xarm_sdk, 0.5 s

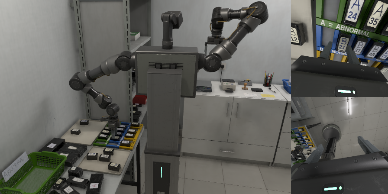R 340 -307 1388, 0 0 -100, 0 -100 0, 110. L 122 379 815, 0 0 -100, 100 -4 0, 46. Base. Camera -1336 -99 1729, 91 15 -37, 16 -99 -1
right.set_servo_cartesian([339.6, -306.6, 1388.4, -180.0, 0.0, -0.1])
right.set_gripper_position(850)
left.set_servo_cartesian([122.3, 379.4, 815.2, -180.0, 0.1, 87.8])
left.set_gripper_position(358)
base.move(0.0, 0.0, 0.0)

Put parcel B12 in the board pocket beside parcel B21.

right.set_servo_cartesian([338.9, -306.6, 1388.6, -180.0, 0.0, -0.1])
left.set_servo_cartesian([8.7, 379.4, 835.2, -179.9, 0.1, 88.3])
left.set_gripper_position(404)
